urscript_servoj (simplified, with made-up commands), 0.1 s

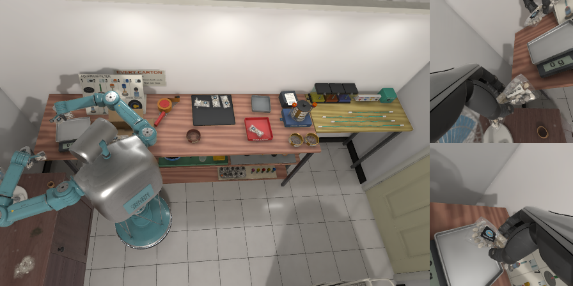R joints 102 4 -99 66 65 -70 71, 614 13 215, 0 0 -100, 100 -2 0, 25, tips 15 24 124, 21 63 125, 4 65 125. L joints 77 72 -63 129 63 -77 50, 449 282 233, 0 0 -100, -99 11 0, 19, tips 15 -26 125, 21 -60 125, 4 -60 126. Torso joints 359. Base. Camera -669 134 1734, 29 -40 -87, -70 -70 10
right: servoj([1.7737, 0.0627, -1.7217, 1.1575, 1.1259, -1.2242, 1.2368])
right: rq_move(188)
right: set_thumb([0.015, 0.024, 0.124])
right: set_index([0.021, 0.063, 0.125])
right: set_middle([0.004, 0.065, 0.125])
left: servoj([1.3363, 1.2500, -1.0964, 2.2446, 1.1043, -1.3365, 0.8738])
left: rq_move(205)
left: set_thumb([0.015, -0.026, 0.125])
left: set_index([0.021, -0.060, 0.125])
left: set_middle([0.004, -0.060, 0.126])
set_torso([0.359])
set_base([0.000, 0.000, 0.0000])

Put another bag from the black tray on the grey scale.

right: servoj([1.7662, 0.0653, -1.7250, 1.1610, 1.1188, -1.2189, 1.2418])
right: rq_move(228)
right: set_thumb([0.016, 0.029, 0.123])
right: set_index([0.020, 0.060, 0.124])
right: set_middle([0.004, 0.064, 0.125])
left: servoj([1.3351, 1.2387, -1.0991, 2.2331, 1.0928, -1.3425, 0.8837])
left: rq_move(245)
left: set_thumb([0.015, -0.034, 0.123])
left: set_index([0.021, -0.054, 0.124])
left: set_middle([0.004, -0.057, 0.125])
set_base([0.000, 0.000, -0.0001])
